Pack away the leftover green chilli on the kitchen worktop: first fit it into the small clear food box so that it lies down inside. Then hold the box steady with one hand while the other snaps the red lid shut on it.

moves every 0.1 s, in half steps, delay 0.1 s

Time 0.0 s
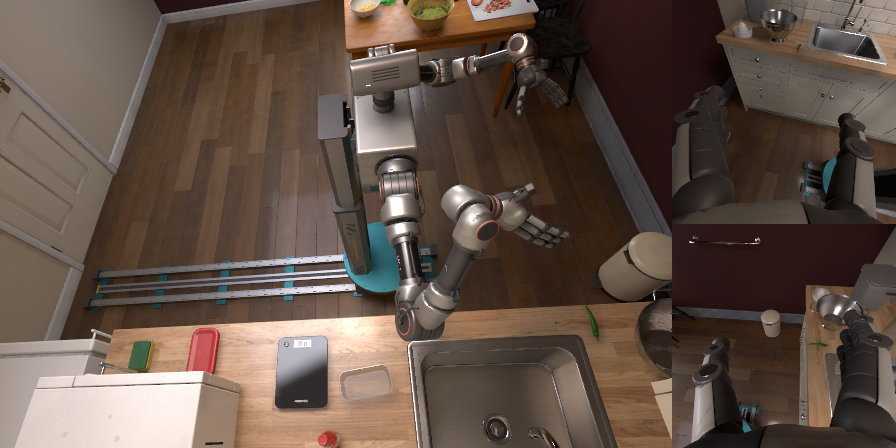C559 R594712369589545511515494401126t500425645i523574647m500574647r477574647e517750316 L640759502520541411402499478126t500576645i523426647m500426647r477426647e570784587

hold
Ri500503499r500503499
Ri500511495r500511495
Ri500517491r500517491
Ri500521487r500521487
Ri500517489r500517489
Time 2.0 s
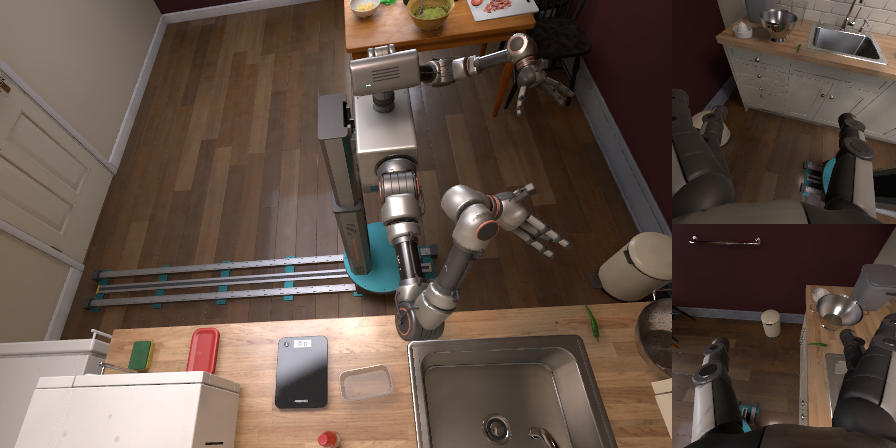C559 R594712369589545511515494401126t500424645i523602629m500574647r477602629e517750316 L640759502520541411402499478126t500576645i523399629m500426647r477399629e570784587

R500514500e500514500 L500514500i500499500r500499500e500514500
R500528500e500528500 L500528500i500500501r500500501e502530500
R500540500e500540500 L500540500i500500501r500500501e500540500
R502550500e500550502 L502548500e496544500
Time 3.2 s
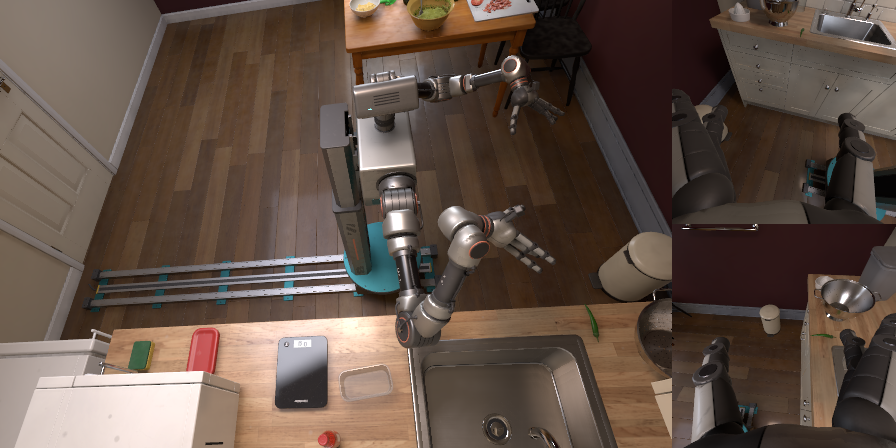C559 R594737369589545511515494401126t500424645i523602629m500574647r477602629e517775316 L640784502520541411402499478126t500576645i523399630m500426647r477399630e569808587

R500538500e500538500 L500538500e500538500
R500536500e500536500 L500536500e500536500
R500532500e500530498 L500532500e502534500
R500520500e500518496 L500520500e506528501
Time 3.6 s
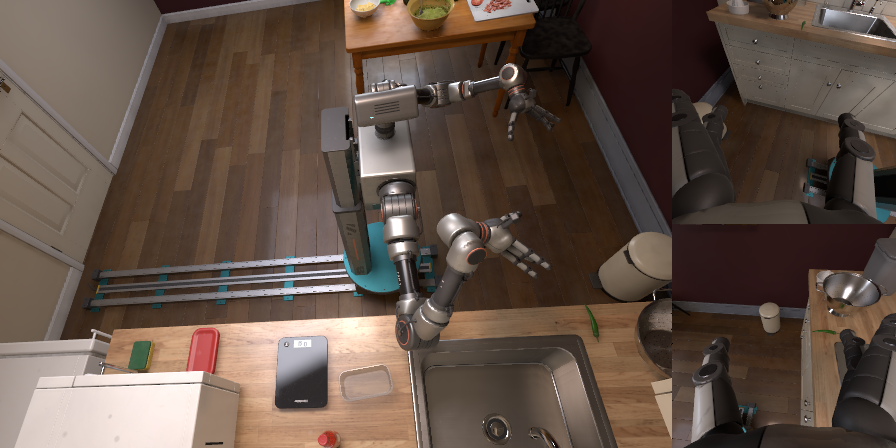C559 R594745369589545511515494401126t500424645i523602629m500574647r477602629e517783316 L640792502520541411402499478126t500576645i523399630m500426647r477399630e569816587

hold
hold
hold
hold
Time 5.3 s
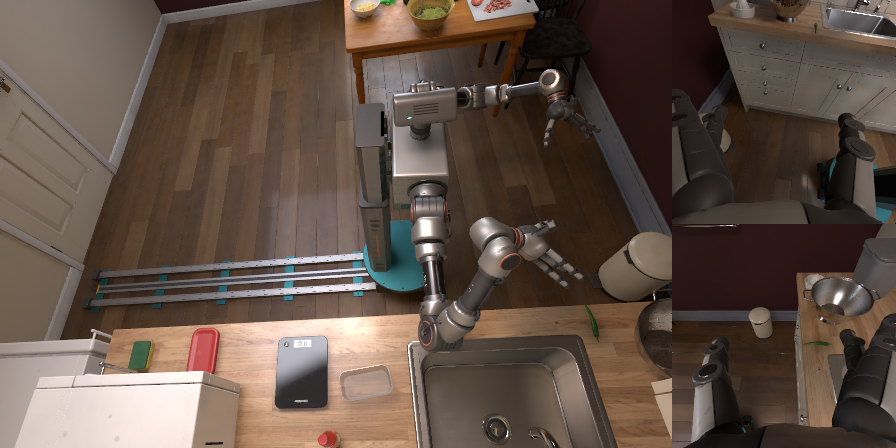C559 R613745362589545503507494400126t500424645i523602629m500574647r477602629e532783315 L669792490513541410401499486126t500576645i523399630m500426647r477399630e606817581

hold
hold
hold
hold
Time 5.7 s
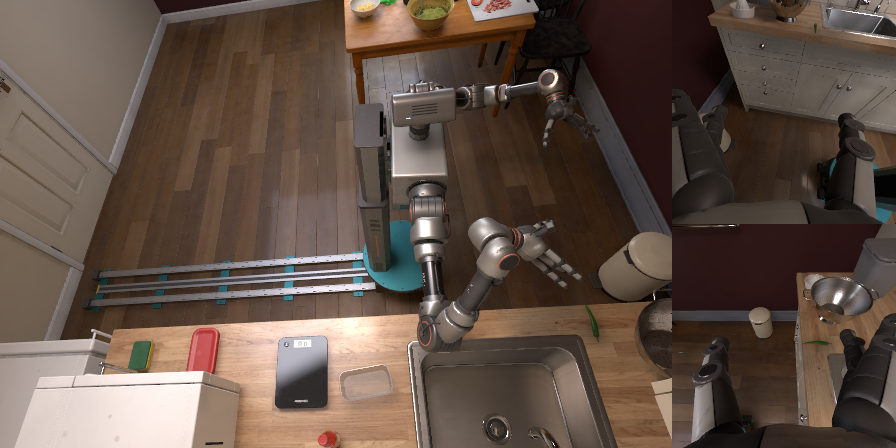C559 R613746362589545504507494400126t500424645i523602629m500574647r477602629e532783315 L669793490513541410401499486126t500576645i523399630m500426647r477399630e606817581

hold
hold
R508510495502508502500t500504500m500496500
R515520491506518505500t500510500m500490500
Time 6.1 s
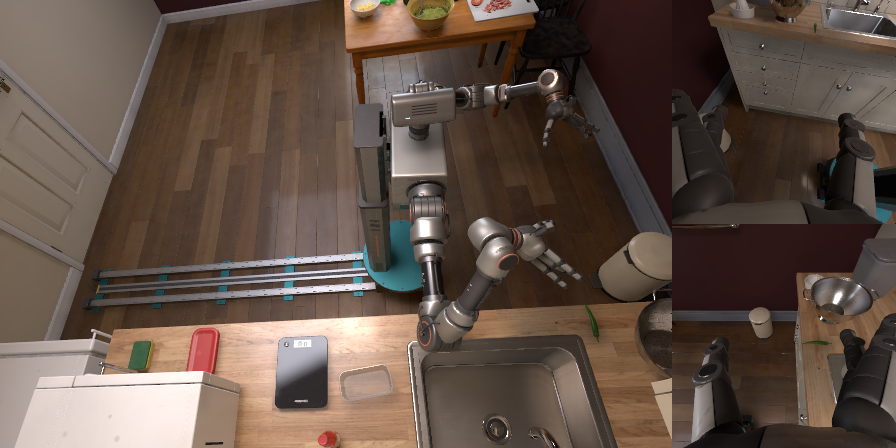C559 R614746361589545503506494400126t500425645i523602629m500574647r477602629e532783315 L669793490513541410401499486126t500576645i523399630m500426647r477399630e606817581

R521528484509526507500t500512500m500489500
R527536482509530509500t500510499m500489499
R530538479511532511500t500508499m500489499
R530538479511534511500t500507500m500489500
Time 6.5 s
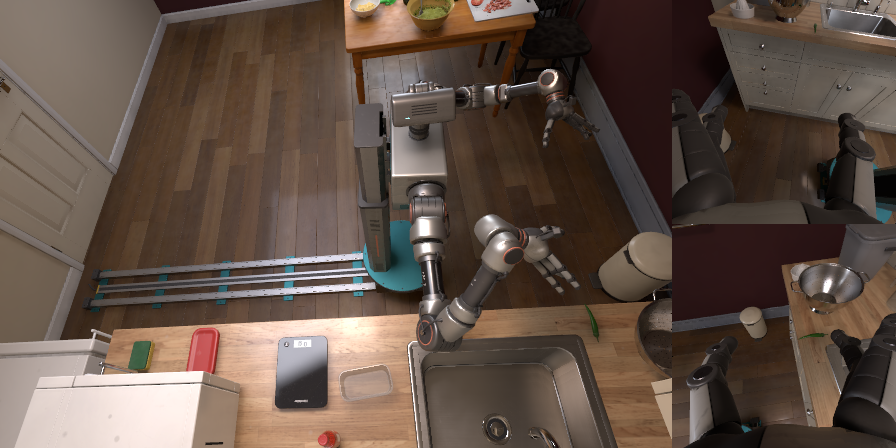C559 R620754357584552487483502401103t500438645i523602629m500558647r477602629e532777314 L669793490513541410401499486126t500576645i523399630m500426647r477399630e606817581

R528538479511534509500t500506500m500488500
R528538479511534509500t500507500m500487500
R530538479511534511500t500507500m500488500
R530540479511532511500t500508500m500488500
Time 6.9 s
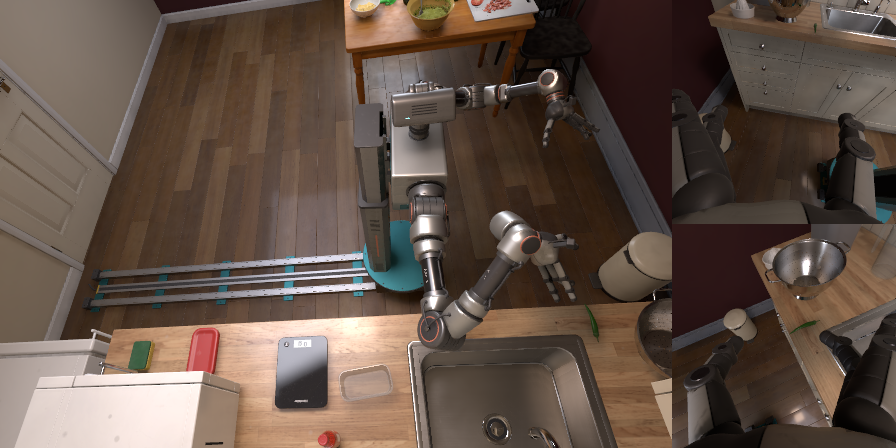C559 R626763352574560470458508410081t500445645i523602629m500544646r477602629e534765314 L669793490513541410401499486126t500576645i523399630m500426647r477399630e606817581

R530538479511532511500t500509500m500488500
R530538479511534511500t500509500m500489500
R530538479511534509500t500509500m500495500
R532538479511534509500t500509500m500496500
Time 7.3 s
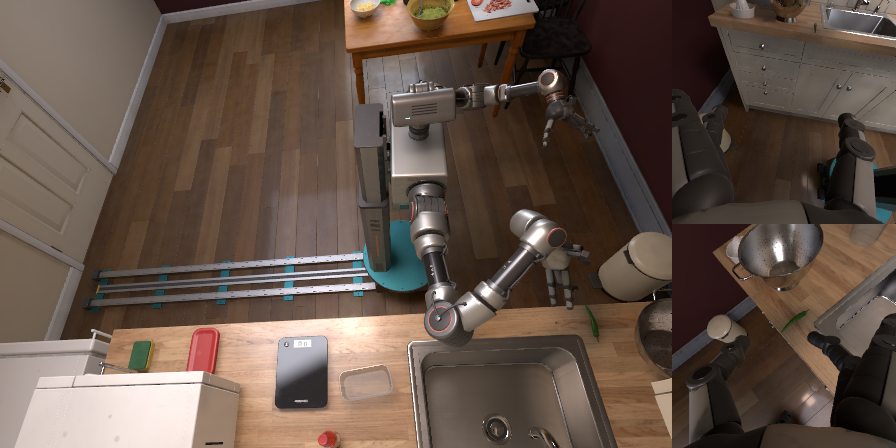C559 R632770348562568460438510422062t500453645i523602629m500533647r477602629e539750316 L669793490513541410401499486126t500576645i523399630m500426647r477399630e606817581

R532538479511532511500t500509500
R530538479511532511500t500511500e548454518
R530538477511534509500t500502499m500495499e550464518
R532538477513534509500t500513497i500498502m500479494r500498502
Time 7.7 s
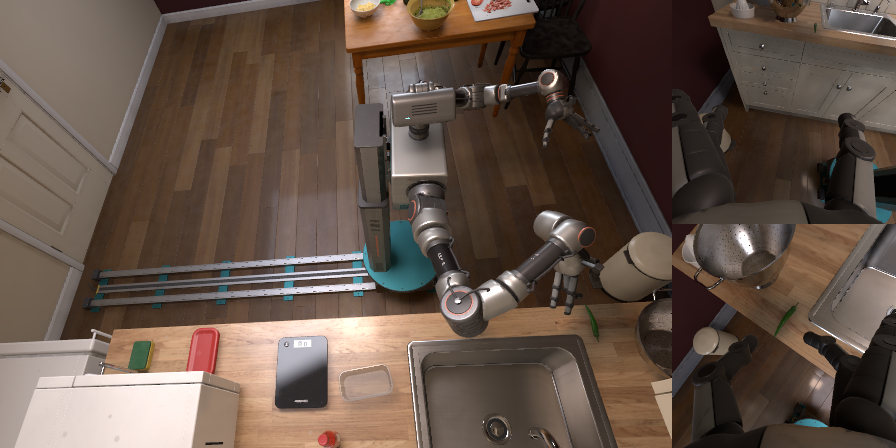C559 R639780342542576451418510444049t500463645i523602629m500530646r477602629e549738320 L669793490513541410401499486126t500576645i523399630m500426647r477399630e606817581

R532538477513532509500t500504500i500500499m500501500r500500499
R530538479511532509500t500507499i500499500m500495499r500499500
R530538477511532511500t500500501i500502498m500511503r500502498
R532538477511532511500
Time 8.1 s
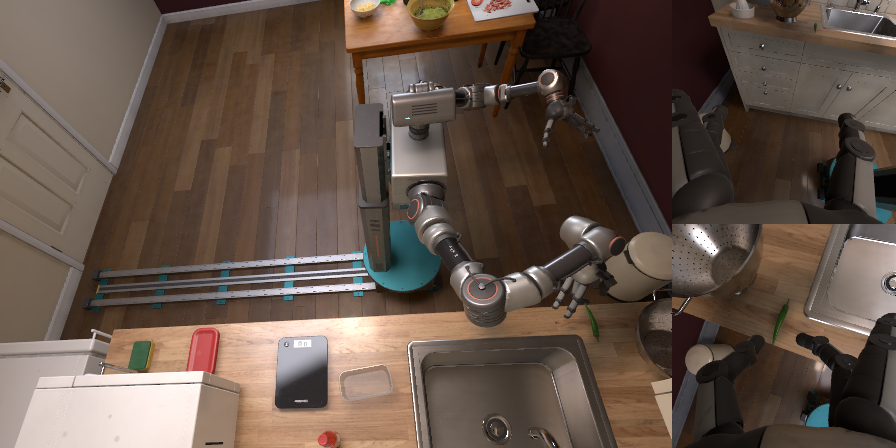C559 R646789337523584450406507468037t500469644i523599633m500523645r477599633e560732325 L669793490513541410401499486126t500576645i523399630m500426647r477399630e606817581

R532538477511532509500i500504496r500504496
R530538477511532509500i500504496r500504496
R526534480509528507500
R523526482506524505500
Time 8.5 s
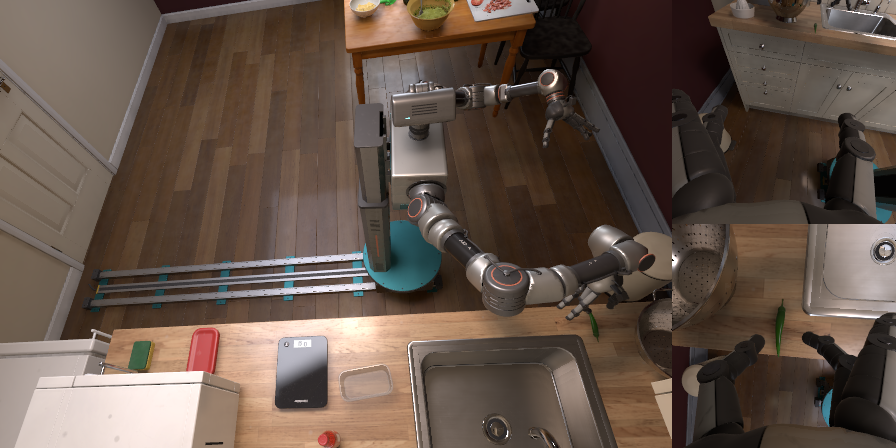C559 R652796333507588453401502489044t500468645i523600632m500529647r477600632e573731331 L669793490513541410401499486126t500576645i523399630m500426647r477399630e606817581

R513516489504514504500
R506506495502506502500
hold
R500500500
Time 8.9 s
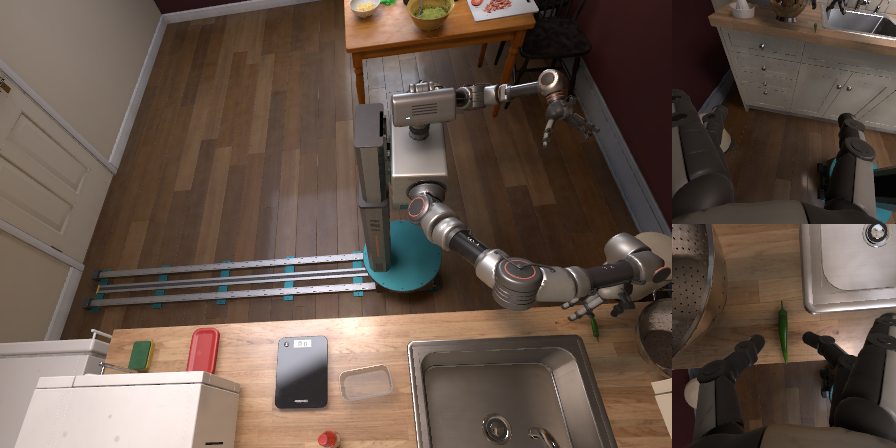C559 R654799331500590455400500499044t500468645i523600632m500530647r477600632e576732332 L669793490513541410401499486126t500576645i523399630m500426647r477399630e606817581

hold
hold
hold
R501516492
R505536484
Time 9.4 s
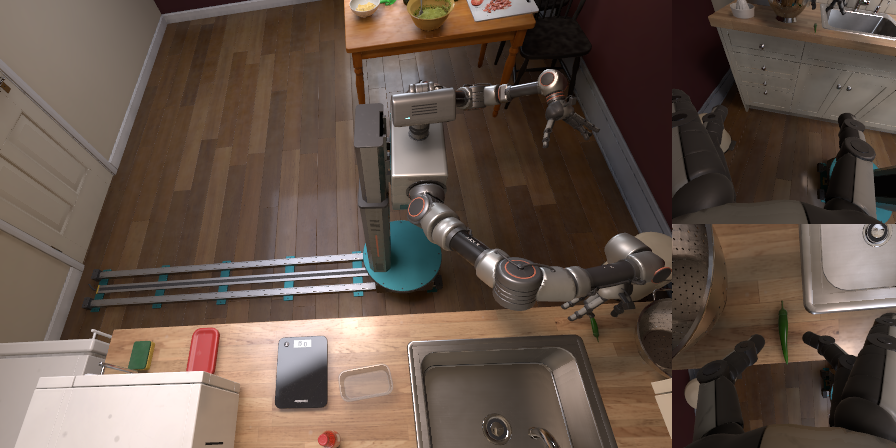C559 R654801330500589455400500499044t500468645i523600632m500530647r477600632e576733332 L669793490513541410401499486126t500576645i523399630m500426647r477399630e606817581

R510552477502498500500e507528491
R510562475e509534491
R506556481
R503542492
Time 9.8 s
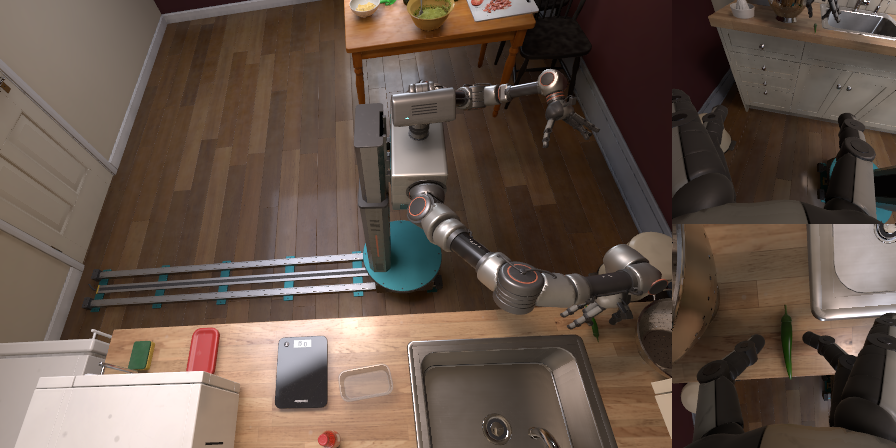C559 R656812326500590456400500498044t500468645i523600632m500530647r477600632e578738331 L669793490513541410401499486126t500576645i523399630m500426647r477399630e606817581

R502526500
R500518500e504498504
R500512500e505492506
R500508500e505492506
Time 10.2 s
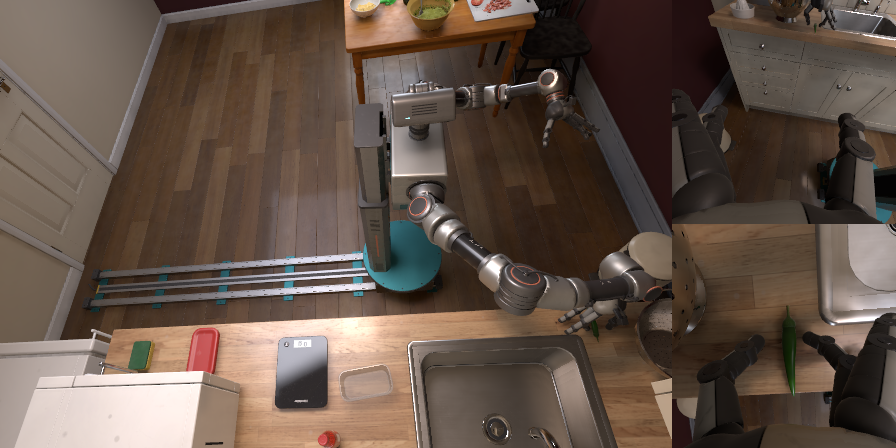C559 R656818325501590456400500498044t500468645i523600632m500530647r477600632e580739332 L669793490513541410401499486126t500576645i523399630m500426647r477399630e607817581

hold
R500502500
hold
hold
Rt500505500i500503497m500495500r500503497
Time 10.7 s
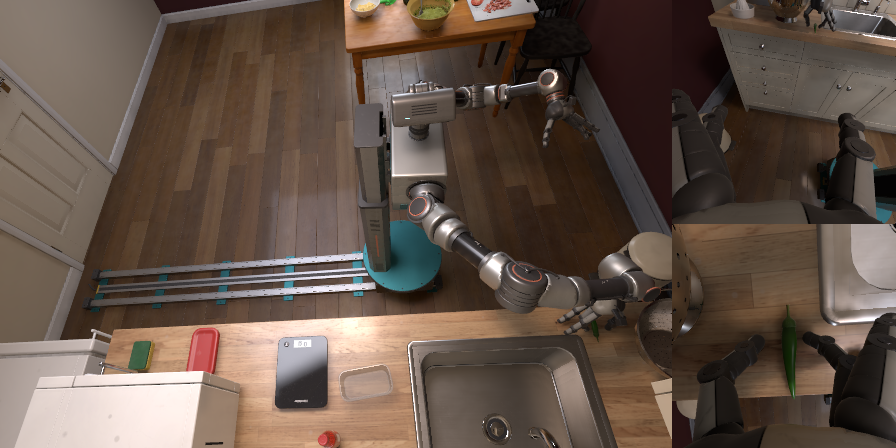C559 R656818325501590456400500498044t500468645i523600632m500530647r477600632e580738332 L669793490513541410401499486126t500576645i523399630m500426647r477399630e607817581

hold
Rt500505500m500495500
R500502500t500505500i500503497m500495500r500503497
Rt500505500m500495500
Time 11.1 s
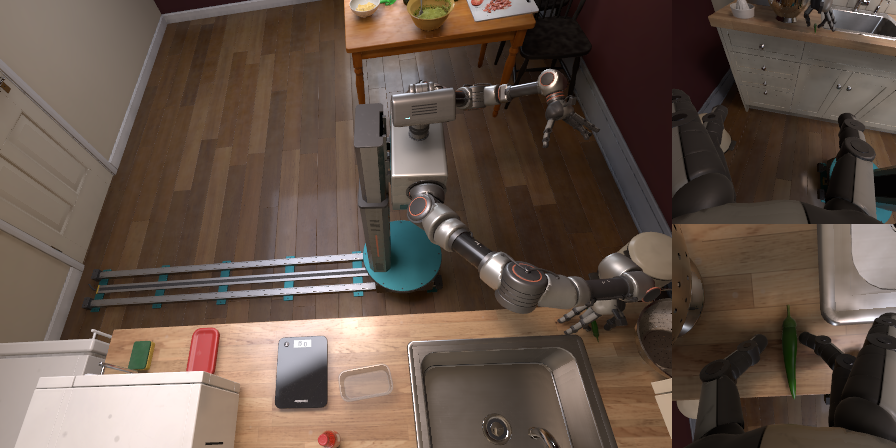C559 R657818325501590456400500498034t500472645i523599632m500524647r477599632e580738332 L669793490513541410401499486126t500576645i523399630m500426647r477399630e607817581

Rt500505500m500495500
Rt500505500m500495500
Rt500505500m500495500
Rt500505500m500495500
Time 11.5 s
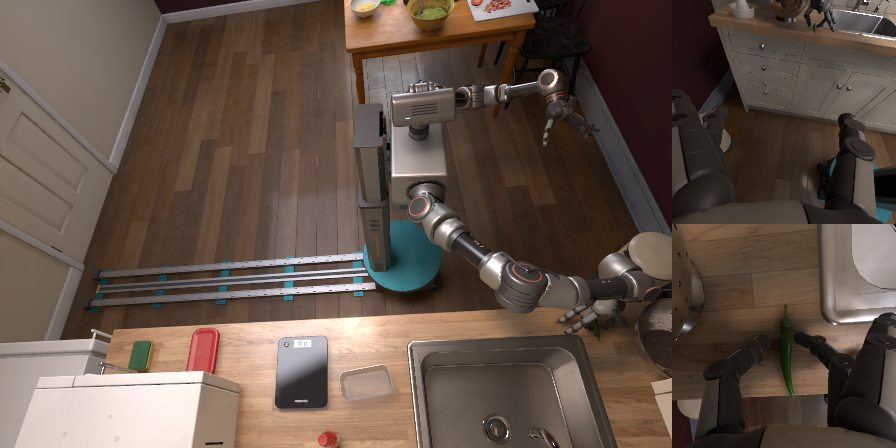C559 R657818326501590456400500498025t500476645i523599632m500519647r477599632e580738332 L669793490513541410401499486126t500576645i523399630m500426647r477399630e607817581

Rt500506500m500495500
Rt500506500m500495500
Rt500506500m500494500
Rt500506500m500494500
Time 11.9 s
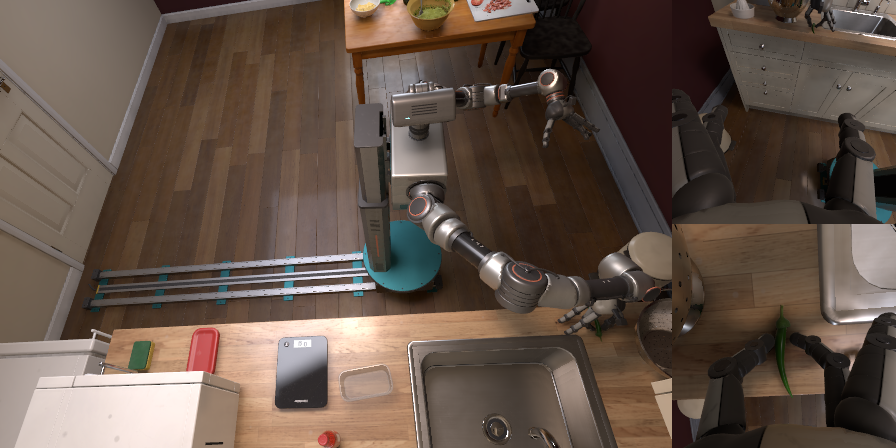C559 R657818326501590456400500498014t500481645i523599632m500513647r477599632e580738332 L669793490513541410401499486126t500576645i523399630m500426647r477399630e607817581

Rt500506500m500494500
Rt500506500m500494500
Rt500504498i500503497m500495497r500503497
Rt500506497i500500499m500490495r500500499
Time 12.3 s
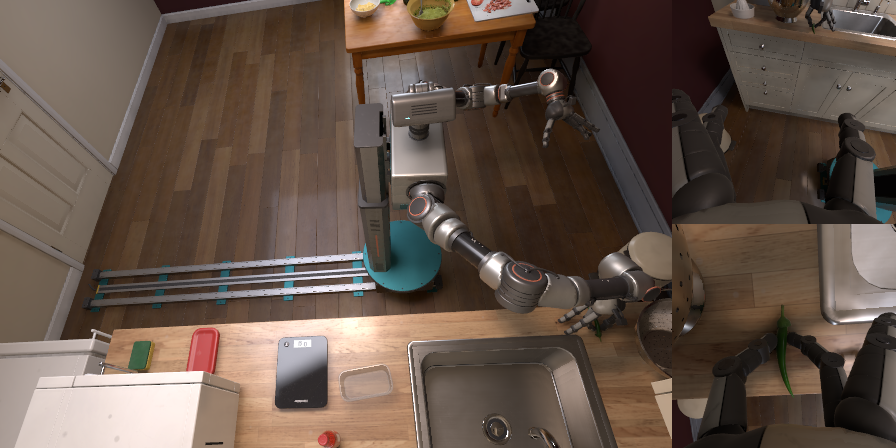C559 R657818326501590456400500498009t500483646i523599633m500510647r477599633e580738332 L669793490513541410401499486126t500576645i523399630m500426647r477399630e607817581

Rt500507496i500496503m500489494r500496503
Rt500508497i500495504m500489495r500495504
Ri500495503r500496503
R498492500i500497502r500497502
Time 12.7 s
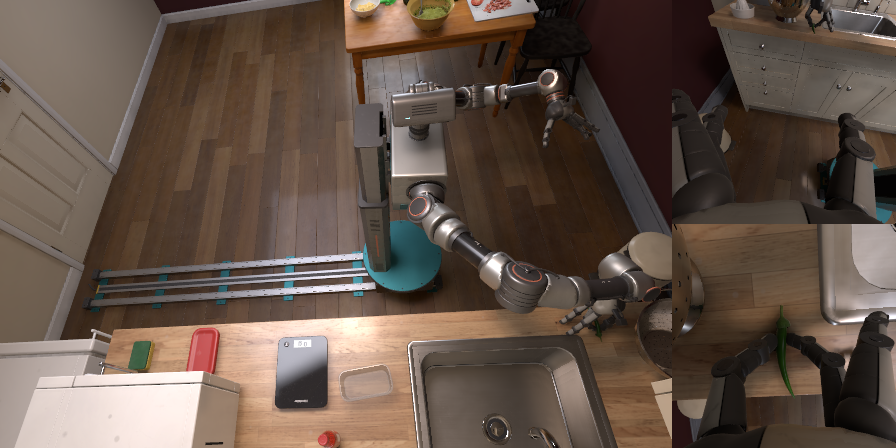C559 R657818325501590456400500498008t500484645i523591639m500509646r477592638e580738332 L669793490513541410401499486126t500576645i523399630m500426647r477399630e607817581

R498474498
R498448498t500505498m500492497
R494426501t500504499i500505496m500494498r500504497
R492412505i500507495r500507495
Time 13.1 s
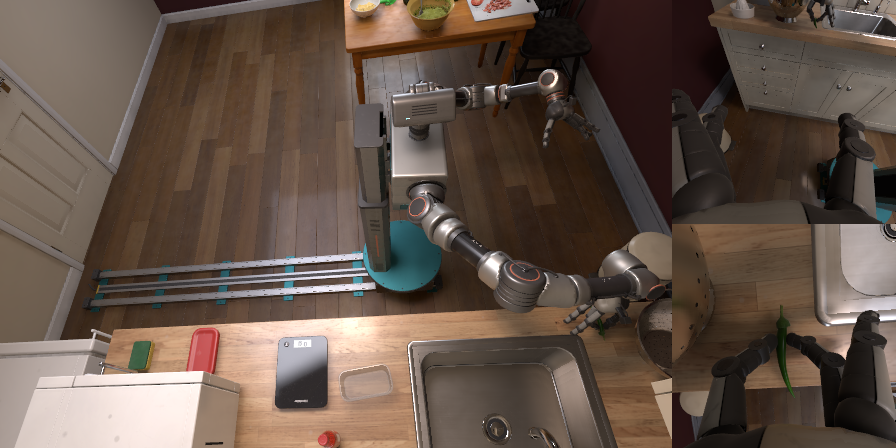C559 R656808325501590456400500498008t500484645i523587641m500510647r477587641e577734332 L669793490513541410401499486126t500576645i523399630m500426647r477399630e607817581

R495402506i500508495e482470504
R499404506t500505498m500493497r500507495
R501418506t500506498m500492497r500504497
R501434506t500505498i500501499m500493497
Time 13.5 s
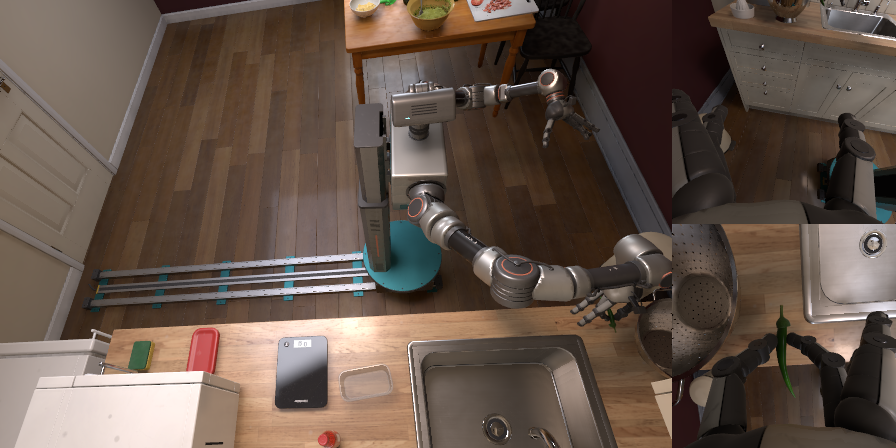C559 R655787327501590456400500498008t500484645i523594637m500510647r477592638e574727333 L669793490513541410401499486126t500576645i523399630m500426647r477399630e606817581

R500452504t500504499m500494498r500503498
R500472502i500499501r500504497
R500490500i500498501
Ri500499500
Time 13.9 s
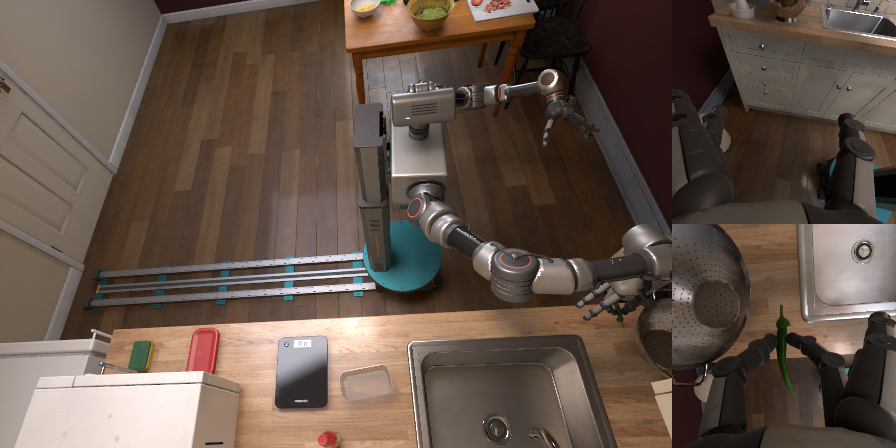C559 R655780327501590456400500498008t500484645i523593637m500510647r477593637e573724335 L669793490513541410401499486126t500576645i523399630m500426647r477399630e606817581

Ri500501499
Ri500499500
B500500496
B500500483
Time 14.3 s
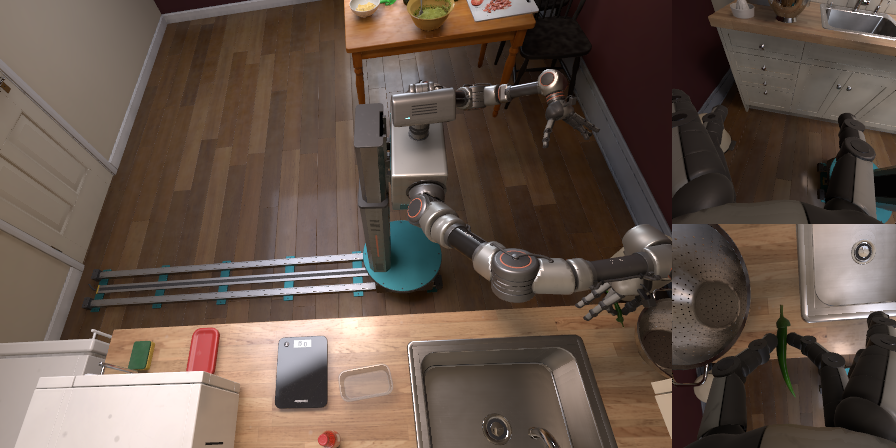C559 R654780327501590456400500498008t500484645i523591638m500510647r477593637e573724335 L670793490512541410401499486126t500576645i523399630m500426647r477399630e607817581

B500500466
B500500451
B501500440
B501500435
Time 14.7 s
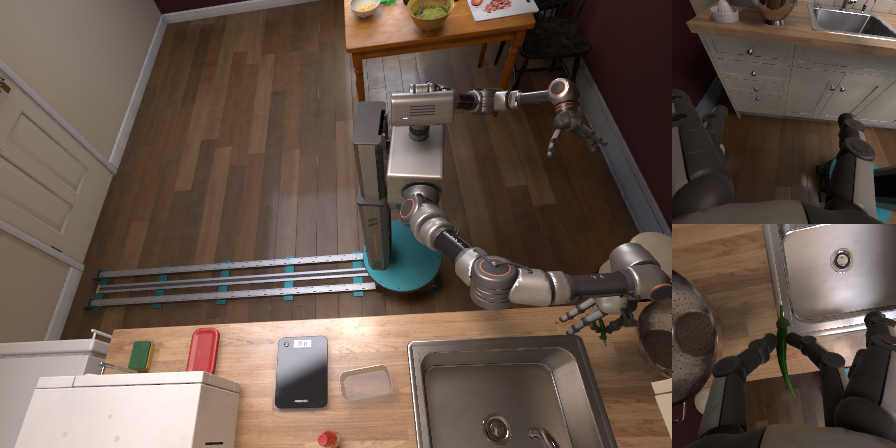C559 R629781306494590457401500515008t500484645i523591638m500510647r477593637e553724329 L670793465497541409400499502126t500576645i523399630m500426647r477399630e621817568

B500500437
B500500445
B500500456
B500500472
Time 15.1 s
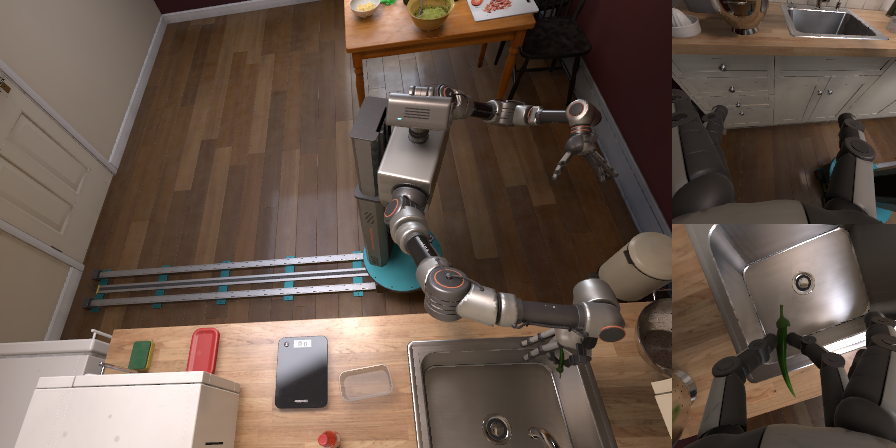C559 R601781291487590458405500530008t500484645i523591638m500510647r477593637e528724325 L667792441483541411402499518126t500576645i523399630m500426647r477399630e636817549

hold
hold
hold
hold
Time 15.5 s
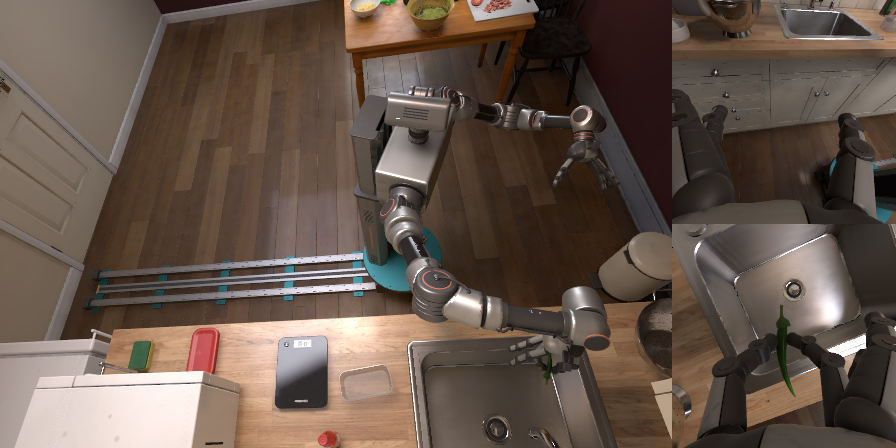C559 R601780291487590458405500530008t500484645i523591638m500510647r477593637e526724325 L667793441483541411402499518126t500576645i523399630m500426647r477399630e637817547

hold
hold
hold
R498500500
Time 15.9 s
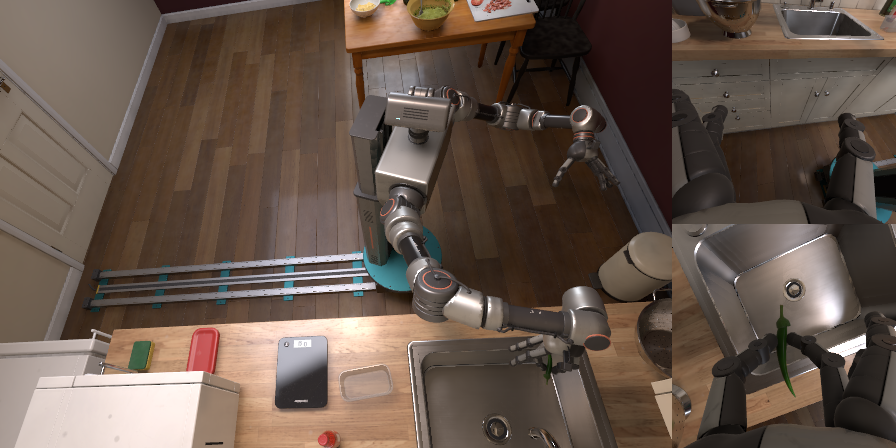C559 R600781291487590458405500531008t500484645i523591638m500510647r477593637e526724325 L667793441483541411402499518126t500576645i523399630m500426647r477399630e637817547

R480500500500506500500
R458502500500512500500
R434504498500516500500
R415502497500520500500
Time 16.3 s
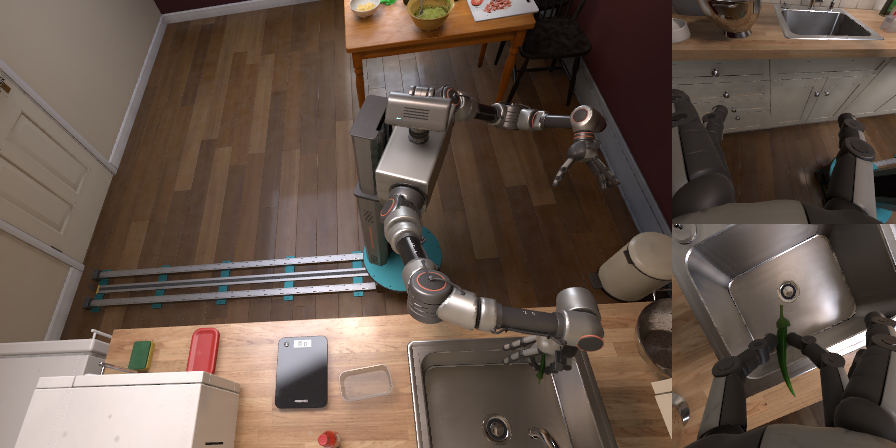C559 R592781291484590459407500538009t500484645i523591638m500510647r477593637e519725323 L667793441483541411402499519126t500576645i523399630m500426647r477399630e637817547

R403502496500524500500
R399504497500526502500i500499501m500492497
R399504497500528502500t500505498i500498502m500491496r500501499e423524495
R399504497500528502500t500506498i500496503m500490496e424512505
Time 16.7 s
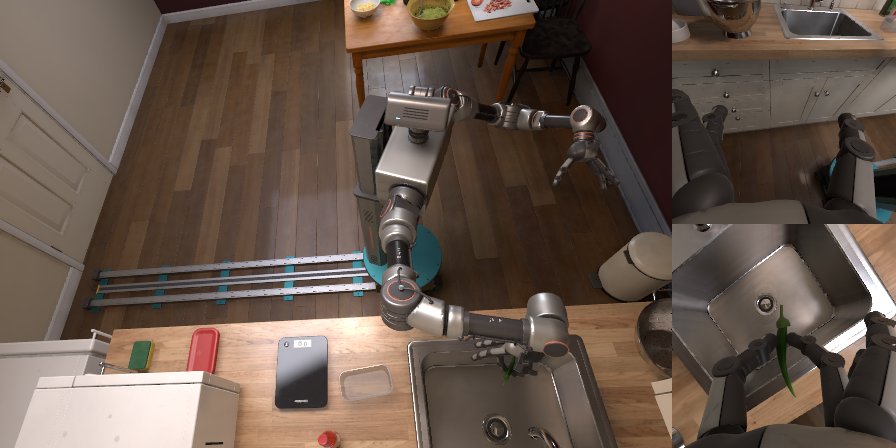C559 R570782290477590463416501554008t500484645i523590638m500510647r477593637e501730321 L667793441483541411402499519126t500576645i523399630m500426647r477399630e637817547

R397502497500528502500i500494503m500489495r500499501e425504513
R397502497500528502500t500507497i500495503r500499501e423496521
R397502497500526502500i500494503m500489495r500499501e426486528
R397502497500526502500i500494503r500498501e431470538
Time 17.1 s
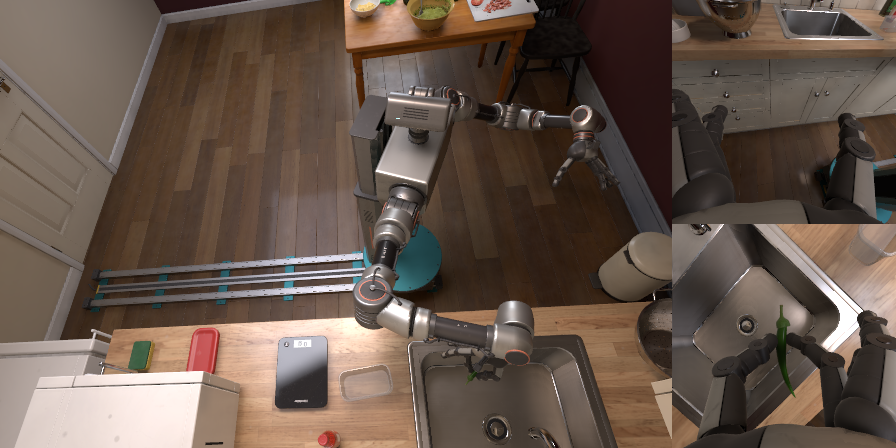C559 R548783289470590468428501570008t500484645i523584642m500509647r477591638e484731325 L667793441483541410402499519126t500576645i523399630m500426647r477399630e637817547

R397502497500528502500e436454550
R395502497500528502500e438462550
R395502497500528502500t500507498i500498501r500496502
R397504495502528500500i500498501r500495503
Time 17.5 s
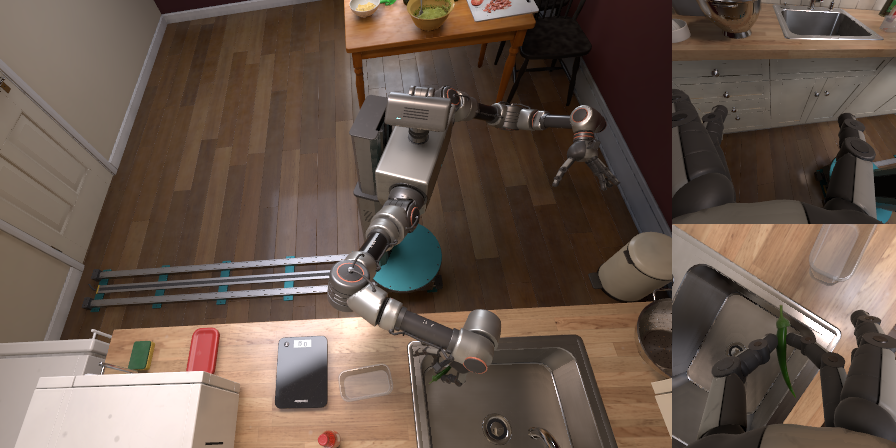C559 R522784289463590476446501584008t500484645i523579644m500509647r477587641e470724335 L667793441483541410402499519126t500576645i523399630m500426647r477399630e637817547

R397504495502526500500
R397502497500526502500r500495503
R397502497500526502500
R399502497500526502500
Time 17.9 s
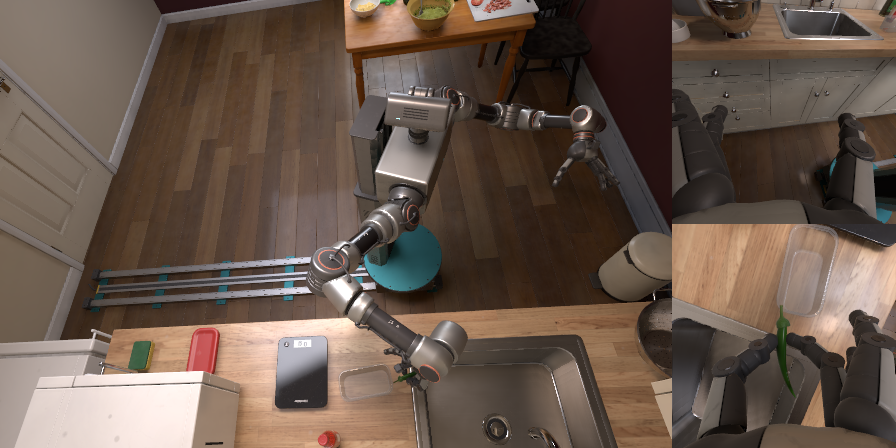C559 R502784288460590483462500592007t500484645i523578645m500509647r477583643e458722344 L667793441483541410402499519126t500576645i523399630m500426647r477399630e637817547

R401502496500526502500
R407502496500524502500
R423502497498520500500t500505498i500501499m500492496r500501499
R442502499498514500500i500505498m500493497r500503498
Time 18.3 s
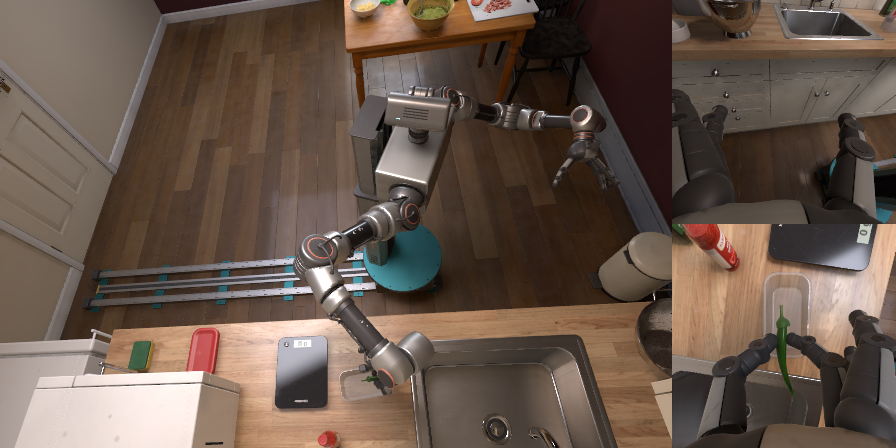C559 R482785287457590490479500598008t500484645i523578645m500509647r477582644e451721352 L667793441483541411402499519126t500576645i523399630m500426647r477399630e637817547

R466500499500508502500t500504499i500507496m500494498r500504497
R486500499500504502500i500508496r500505497
R496500498i500507496r500505497
Ri500506497m500493497r500504497
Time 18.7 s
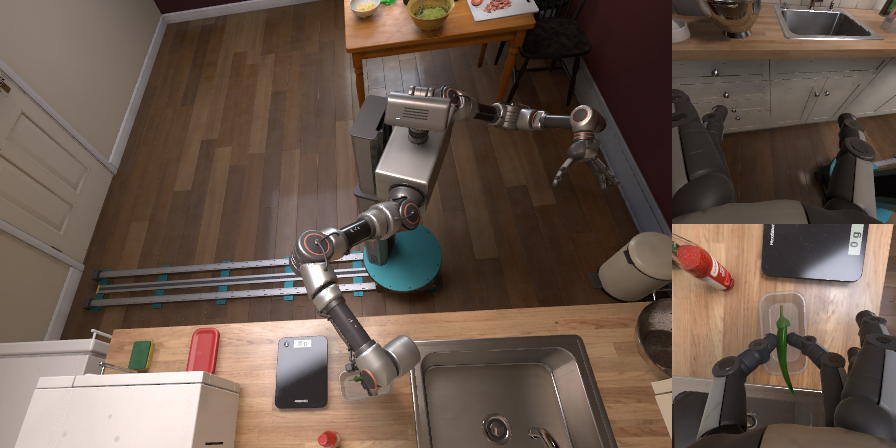C559 R477785287456590492483500599008t500484645i523586641m500510647r477587641e449721354 L667793441483541411402499519126t500576645i523399630m500426647r477399630e637817547

hold
hold
R500508500499500508500i500501499r500502499
R502516498497502516500
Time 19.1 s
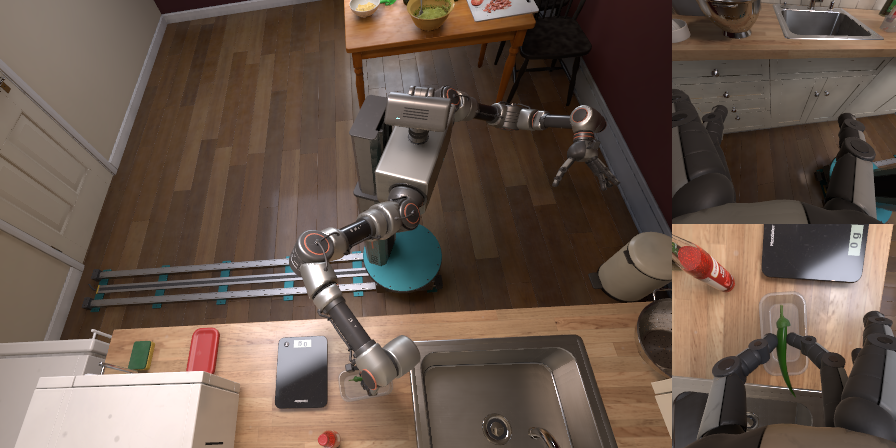C559 R477786287452588491483500599008t500484645i523590639m500510647r477590638e450720354 L667792441483541411402499519126t500576645i523399630m500426647r477399630e637817547

R504524498496502524500
R504530498497500532500e537496465
R502532498495500535500
R502532496495500535500
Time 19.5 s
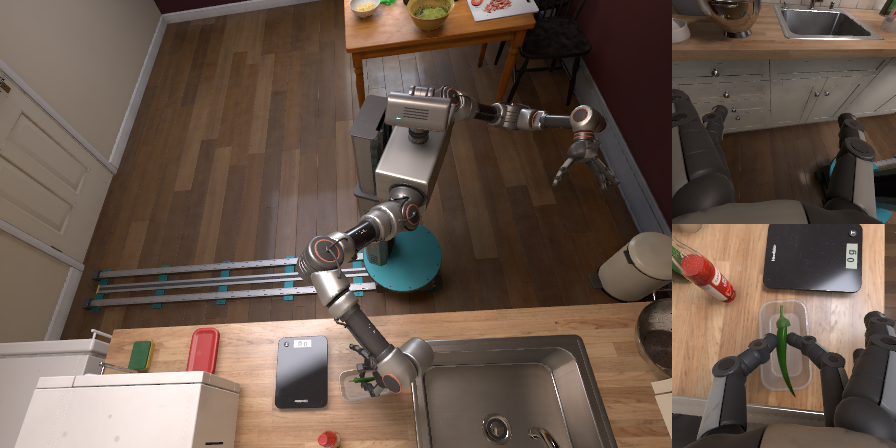C559 R477792286436576489484500599008t500484645i523590638m500510647r477590638e458719347 L667793441483541411402499518126t500576645i523399630m500426647r477399630e637817547

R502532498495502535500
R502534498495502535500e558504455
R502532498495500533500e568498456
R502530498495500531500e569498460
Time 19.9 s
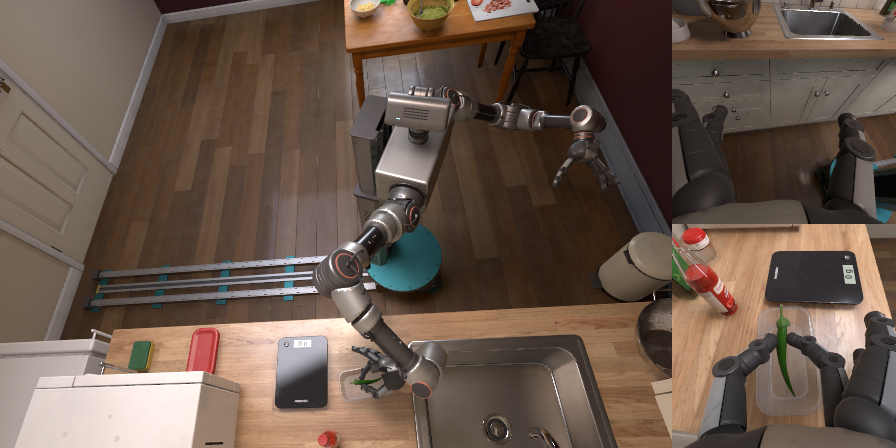C559 R477798286418556487484500599008t500484645i523590638m500510647r477590638e471719337 L667793441483541411402499518126t500576645i523399630m500426647r477399630e637817547

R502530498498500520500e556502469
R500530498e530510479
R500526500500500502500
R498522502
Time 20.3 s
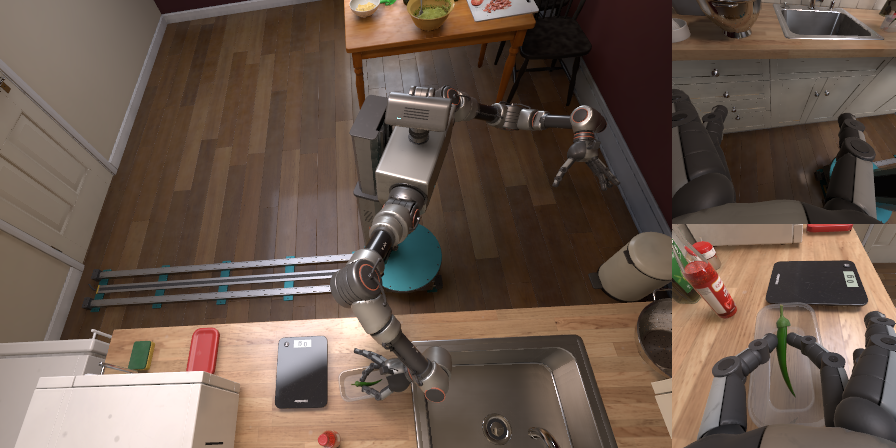C559 R477804285413548487485499599008t500484645i523590638m500510647r477590638e479721332 L667793441483541411402499519126t500576645i523399630m500426647r477399630e637817547

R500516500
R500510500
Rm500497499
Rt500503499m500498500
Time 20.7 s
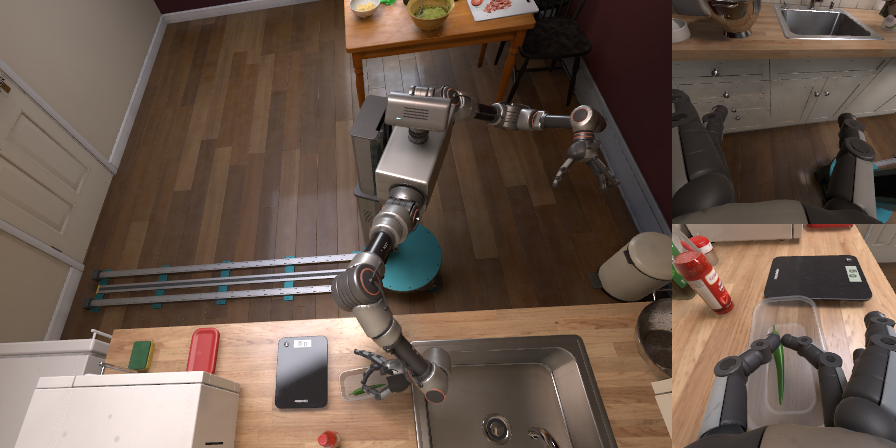C559 R477807285413548487485500599000t500487644i523590638m500504644r477590638e479723331 L667793441483541411402499519126t500576645i523399630m500426647r477399630e637817547

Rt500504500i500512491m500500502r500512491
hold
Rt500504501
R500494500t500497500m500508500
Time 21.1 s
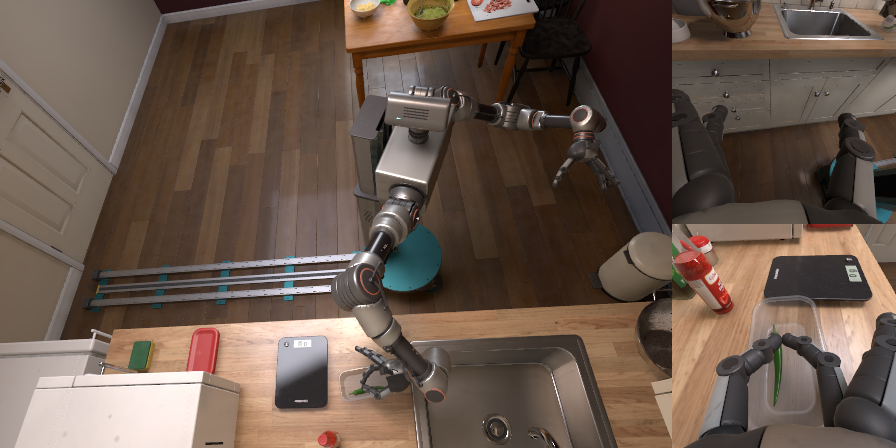C559 R477807285413548487485500599000t500489645i523601630m500505647r477601630e479723331 L667793441483541411402499519126t500576645i523399630m500426647r477399630e637817547

R500474500t500491500m500513500
R500456500500500496500t500489500m500514500
R500454502501500486500t500491500
R498458504504500476500
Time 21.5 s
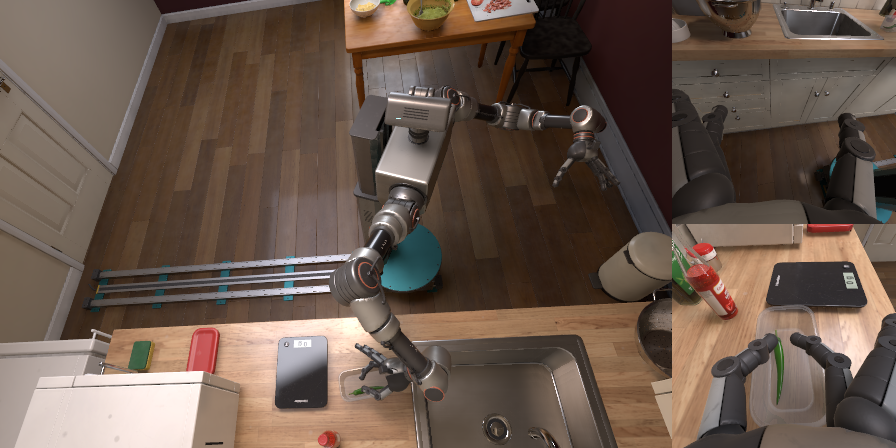C559 R477799285416552487484500599019t500481645i523602629m500518646r477602630e477717335 L667793441483541411402499519126t500576645i523399630m500426647r477399630e637817547

R496464504505500467500
R496468504505500463500
R496468504505500463500
R498468504505500463500
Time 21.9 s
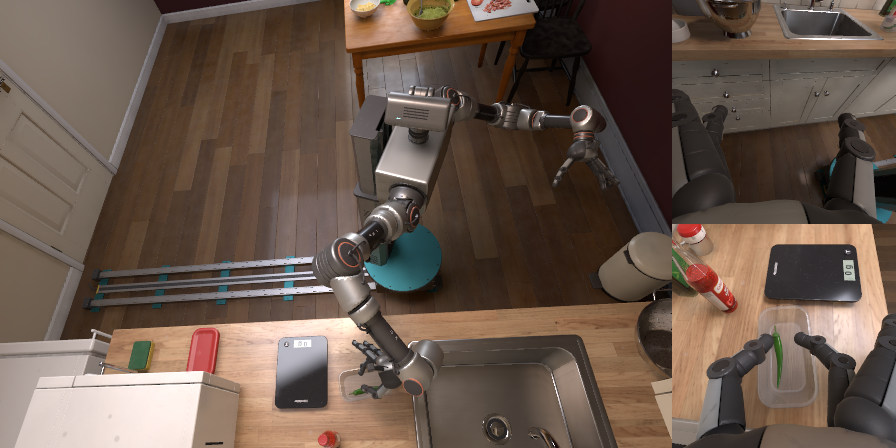C559 R477792286432572489484500599024t500478645i523602629m500520647r477602629e465712346 L667793441483541410402499519126t500576645i523399630m500426647r477399630e637817547

R498470504505500465500
R496474504505500467500
R496478504506500473500
R498484502504500480500
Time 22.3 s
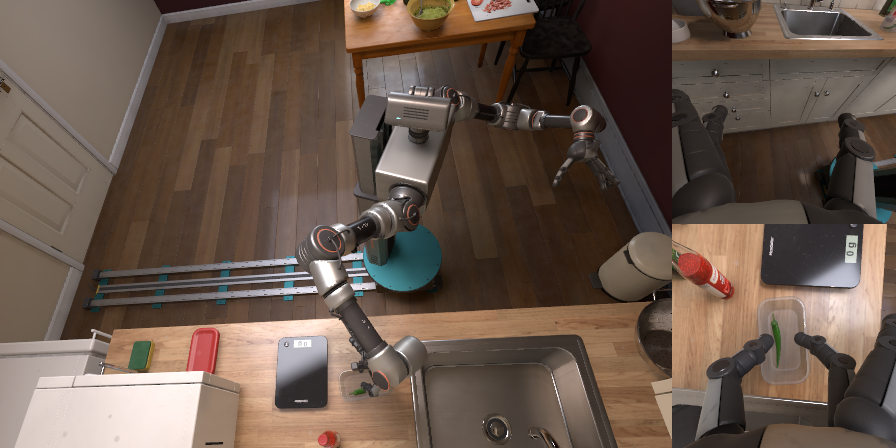C559 R476787288451587492484500599024t500478645i523602629m500520647r477602629e455713355 L667793441483541410402499519126t500576645i523399630m500426647r477399630e637817547

R500492500
R500498500500500496500
hold
hold
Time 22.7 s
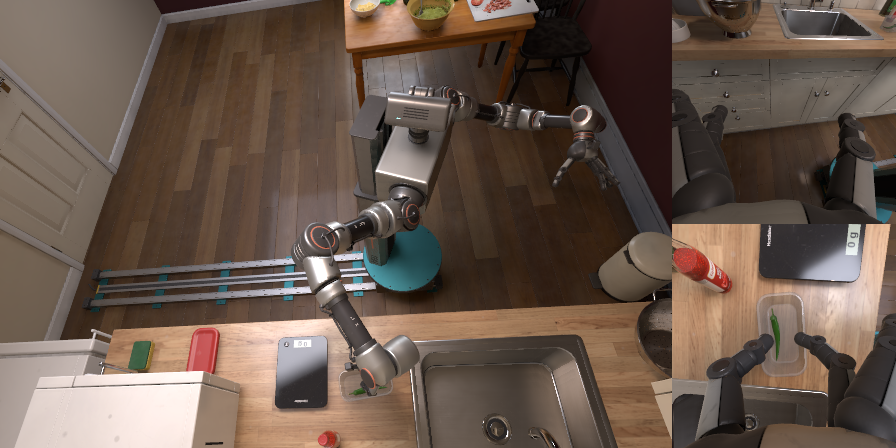C559 R476785288456590493484500599024t500478645i523602629m500520647r477602629e453714356 L667793441483541411402499519126t500576645i523399630m500426647r477399630e637817547

hold
B500500499
B499499494
B497499485
R498500500 B495498475
B494497466
